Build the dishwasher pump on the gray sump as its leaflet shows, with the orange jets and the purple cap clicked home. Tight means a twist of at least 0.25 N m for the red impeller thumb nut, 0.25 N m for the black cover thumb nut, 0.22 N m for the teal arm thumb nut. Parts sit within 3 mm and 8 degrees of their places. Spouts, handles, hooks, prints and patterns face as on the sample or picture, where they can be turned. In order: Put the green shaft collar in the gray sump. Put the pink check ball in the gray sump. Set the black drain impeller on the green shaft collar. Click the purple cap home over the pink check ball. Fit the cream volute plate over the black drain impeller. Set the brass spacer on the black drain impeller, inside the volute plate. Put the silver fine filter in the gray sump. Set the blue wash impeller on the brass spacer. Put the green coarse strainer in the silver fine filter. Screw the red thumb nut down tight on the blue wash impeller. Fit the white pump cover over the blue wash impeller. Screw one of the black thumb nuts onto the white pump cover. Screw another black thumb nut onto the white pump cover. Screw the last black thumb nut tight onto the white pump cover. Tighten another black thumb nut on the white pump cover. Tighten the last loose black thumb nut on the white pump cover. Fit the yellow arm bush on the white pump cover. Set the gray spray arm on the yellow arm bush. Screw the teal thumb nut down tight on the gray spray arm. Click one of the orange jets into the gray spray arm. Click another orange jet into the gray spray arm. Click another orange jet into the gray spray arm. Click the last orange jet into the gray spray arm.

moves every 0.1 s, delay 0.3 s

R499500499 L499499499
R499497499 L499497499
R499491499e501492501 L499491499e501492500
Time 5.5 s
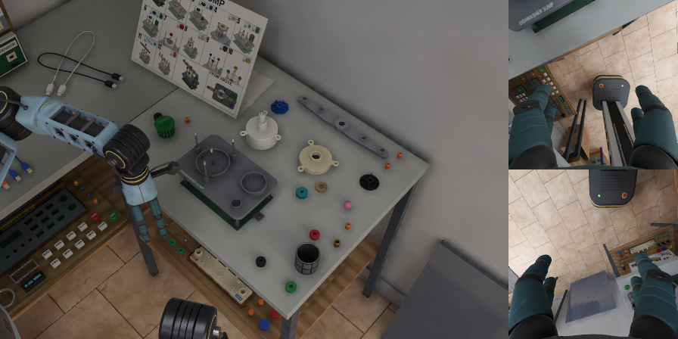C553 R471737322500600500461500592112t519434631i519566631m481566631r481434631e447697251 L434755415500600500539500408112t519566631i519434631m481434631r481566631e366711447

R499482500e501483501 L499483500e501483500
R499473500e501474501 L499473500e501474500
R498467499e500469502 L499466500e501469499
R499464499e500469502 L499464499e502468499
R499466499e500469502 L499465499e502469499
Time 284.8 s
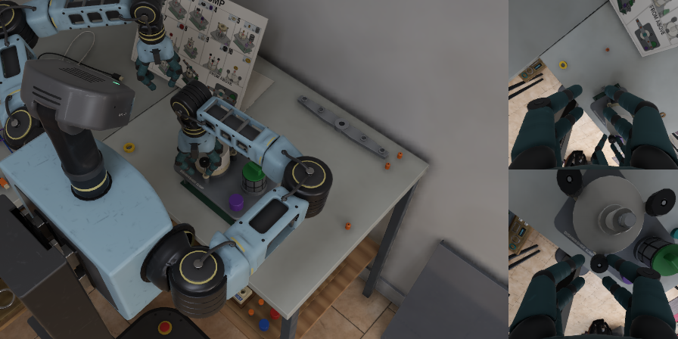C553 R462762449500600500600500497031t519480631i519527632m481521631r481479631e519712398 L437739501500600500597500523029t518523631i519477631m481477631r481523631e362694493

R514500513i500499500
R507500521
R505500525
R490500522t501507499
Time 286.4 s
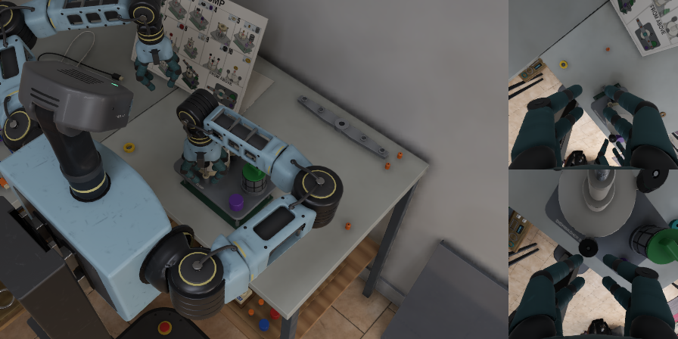C553 R467762445499600501600501497026t519479631i519520631m481521631r481479631e523712393 L437739500500600500597500523029t518523631i519477631m481477631r481523631e361694493

R492501513t501510498
R488500504t501511498
hold
Rt500502500
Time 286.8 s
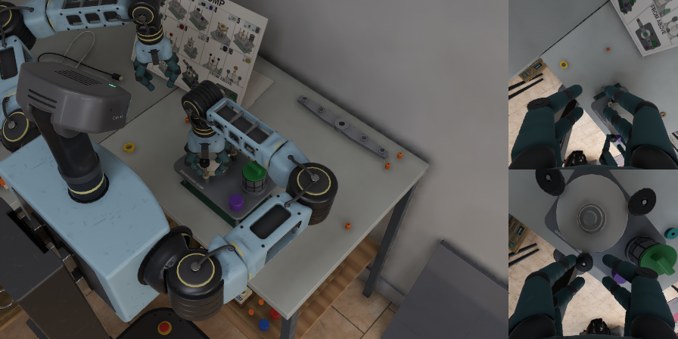C553 R468762453499600500600501498030t518474632i519521631m481521631r481479631e520712397 L436739501500600500597500523029t518523631i519477631m481477631r481523631e362694493

Rt500498500i500501500
Rt499497501
hold
R495500498
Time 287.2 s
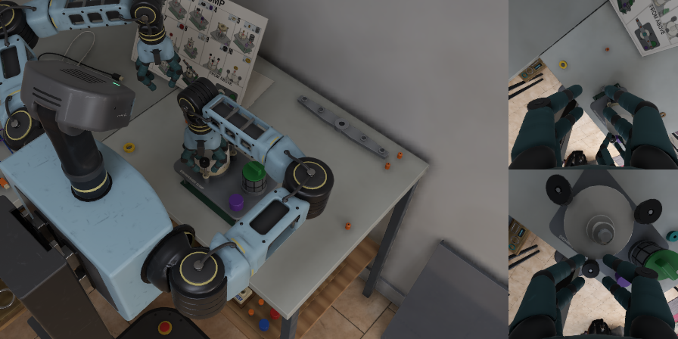C553 R465762453500600500600500497023t519482630i519521631m481521631r481479631e518711399 L437739500500600500597500522029t518523631i519477631m481477631r481523631e362694493

R485500498
R483500494
R492500487
R499500479i500499500
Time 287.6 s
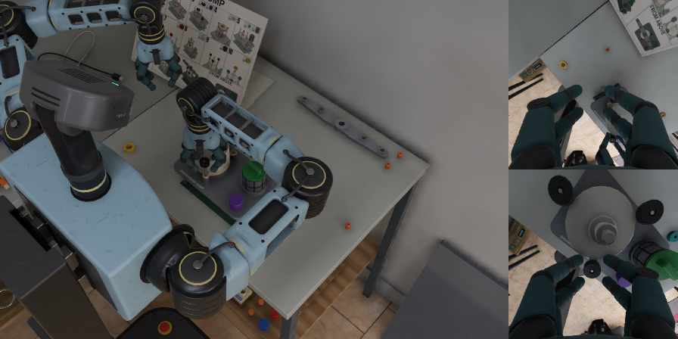C553 R464762454499600500600501497027t518479631i519522631m481521631r481479631e518711399 L437739501500600500597500523029t518523631i519477631m481477631r481523631e362694493

R497500473i500495500
R503500473i500493499
R521500481i500490499
R529499494i500490498
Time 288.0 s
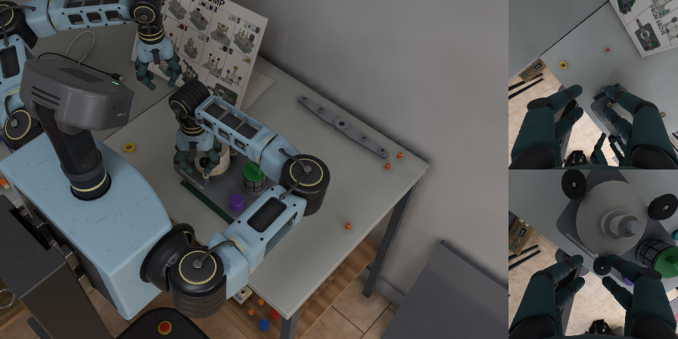C553 R462762451500600500600500497033t518479631i519528632m481521631r481479631e519712398 L437739501500600500597500523029t518523631i519477631m481477631r481523631e362694493

R521500509i500497499
R510500518i500501500
R507500524
R498500524
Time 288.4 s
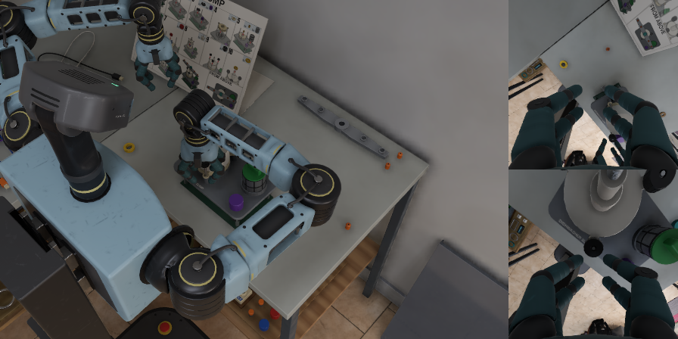C553 R467762446499600501600501497024t518479631i519519631m481521631r481479631e523712393 L437739500500600500597500523029t518523631i519477631m481477631r481523631e362694493

R480501518t502508498
R473501504t502511497
R481500490
R490500479t500501500
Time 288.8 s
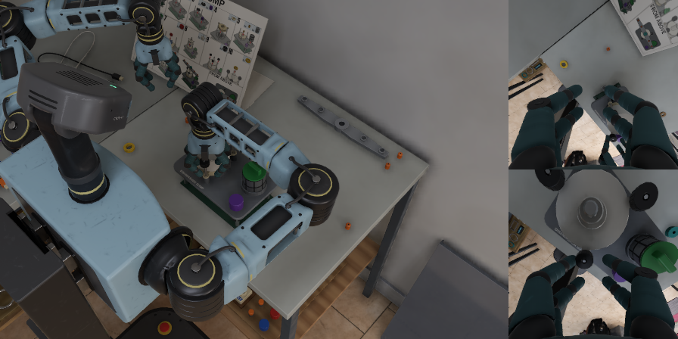C553 R467762452499600500600501498032t518473632i519521631m481521631r481479631e519711397 L436739500500600500597500523029t518523631i519477631m481477631r481523631e362694493

R492500473t500498501e507505493
R501500474i500496499e512506488
R521500481i500492499
R529499494i500491498
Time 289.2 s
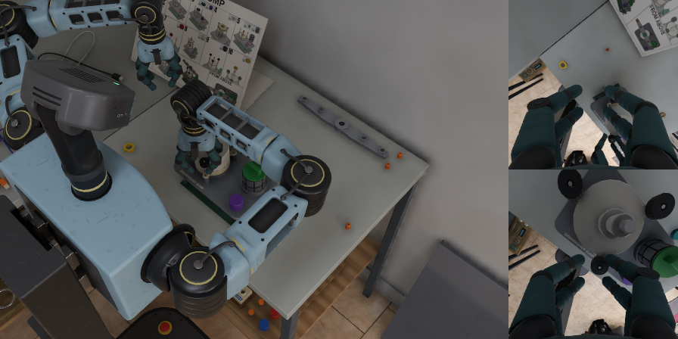C553 R462762451500600500600500497030t519481630i519527632m481521631r481479631e519712398 L437739501500600500597500523029t518523631i519477631m481477631r481523631e362694493

R520500508i500497499
R509500518
R507500524t500502500
R499500524i500501500
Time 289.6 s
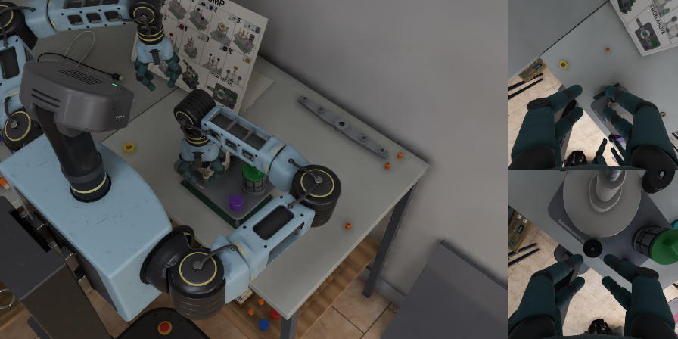C553 R467762446499600501600501497025t519479631i519520631m481521631r481479631e523713393 L437739500500600500597500523029t518523631i519477631m481477631r481523631e362694493

R480501518t501509499
R473501504t500511498
R480499488i500501501
R490499477t500500499
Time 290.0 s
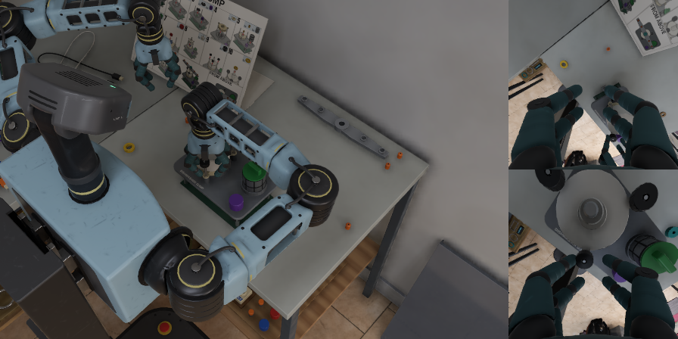C553 R467762452499600500600501498031t518473632i519521631m481521631r481479631e519712397 L436739501500600500597500523029t518523631i519477631m481477631r481523631e362694493

R492500473t500498500
R501500474i500495500
R521500482i500492499
R529499495i500491498
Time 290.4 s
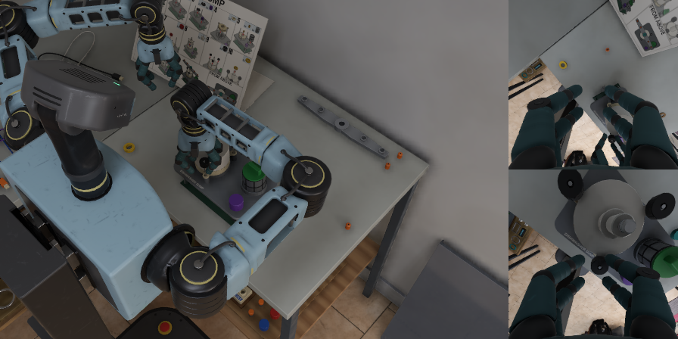C553 R462762452500600500600500497028t518481631i519525632m481521631r481479631e518712399 L437739501500600500597500522029t518523631i519477631m481477631r481523631e362694493

R520500508i500497499
R509500518i500500499
R507500524i500501500
R504500524
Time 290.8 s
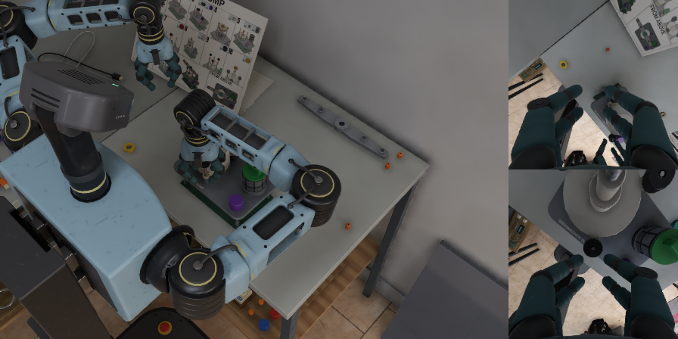C553 R467762446499600500600501497025t518479631i519520631m481521631r481479631e523712393 L437739500500600500597500523029t518523631i519477631m481477631r481523631e362694493

R495501518t502508499
R490500506500498499500t502510498i500502500m500502500r500498500
R490499490501490499500t501508498
R494498485501483500500
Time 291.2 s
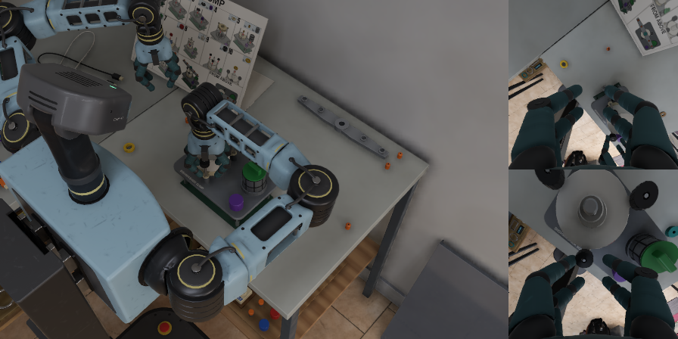C553 R468762452499600500600501498034t518471632i519521631m481521631r481479631e520712397 L436739500500600500597500523029t518523631i519477631m481477631r481523631e362694493

R498498487501479500500
R502499492500477500500t499501500
R504500496500477500500
R504501499500481500500t499499500
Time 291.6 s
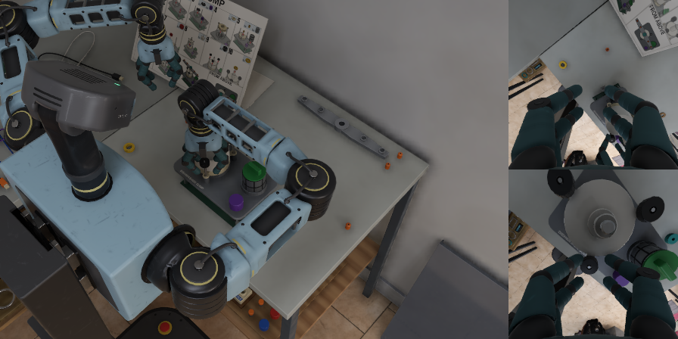C553 R466762451500600500600500508027t520480631i519523631m481523631r481478631e520712397 L437739501500600500597500523029t518523631i519477631m481477631r481523631e362694493

R502501499500487500500
Rt500499500
Rt500499500
Rt500498500
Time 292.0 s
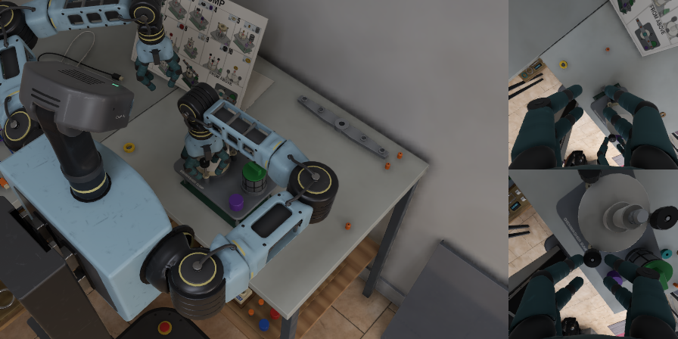C553 R467762450500600500595500531028t519479631i519523631m481523631r481477631e521712396 L437739501500600500597500522029t518523631i519477631m481477631r481523631e362694493

hold
Rt500505500i500494500m500494500r500505500
R500500499t500504500i500495499m500495499r500504499
Rt500512496i500480493m500480492r500520493
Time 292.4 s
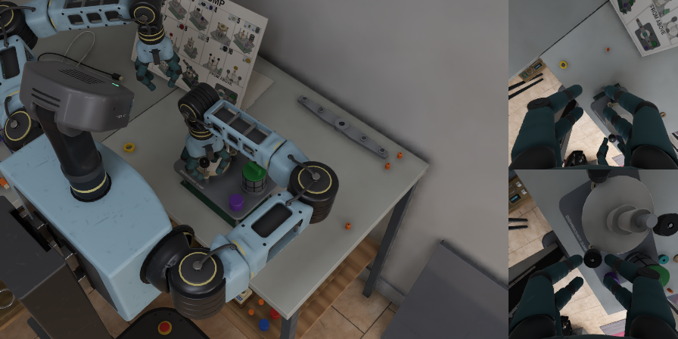C553 R466762450500600500594500535029t518477631i519523631m481523631r481477631e521712396 L437739501500600500597500523029t518523631i519477631m481477631r481523631e362694493

Rt500499500i500496500m500495500r500504500
R500499499i500502501r500501502
Rm500502503r500498503
Rm500499501r500501501
